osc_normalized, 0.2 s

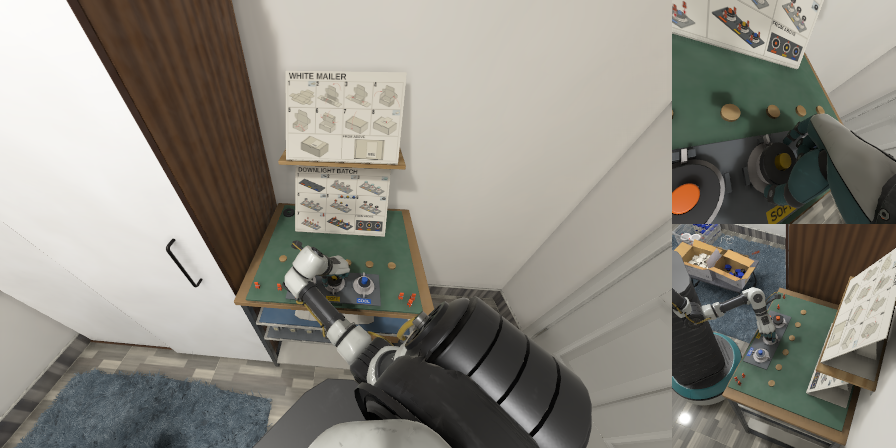R 408 -382 56, 0 1 -100, -2 -100 -1, 43, tips 15 7 125, 15 85 126, 6 45 63, -10 43 56, -22 42 51. Base. Head -43 42. Camera 54 -60 754, 54 -50 -67, -68 -73 0

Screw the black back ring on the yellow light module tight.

[-0.002, -0.001, 0.002, 0.000, 0.001, 0.643, 0.10, 0.000, 0.000, 0.000, 0.000, 0.000, 0.000, 0.000, 0.000, 0.035, 0.001, -0.006, 0.024, -0.004, 0.000, 0.020, 0.000, 0.000, 0.000, 0.000, 0.000]
